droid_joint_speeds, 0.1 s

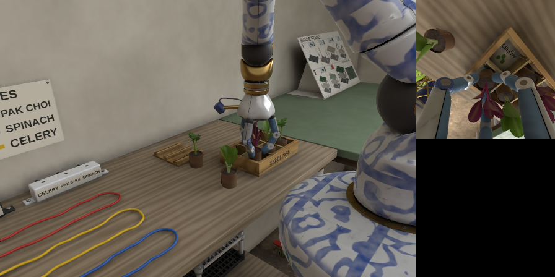R joints -28 33 -52 125 42 41 24, 415 -98 855, 1 1 -100, 23 -97 0, 28, tips 0 -22 146, 20 10 145, -18 11 145. Torso joints 503. Base. Camera -25 502 1186, 66 -65 -37, -71 -70 -5

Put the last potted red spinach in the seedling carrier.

[0.01, 0.01, 0.01, 0.00, 0.01, -0.01, -0.01, 0.81, 0.000, -0.016, 0.005, 0.020, 0.010, 0.005, -0.016, 0.011, 0.005, 0.000, 0.000, 0.000, 0.00]
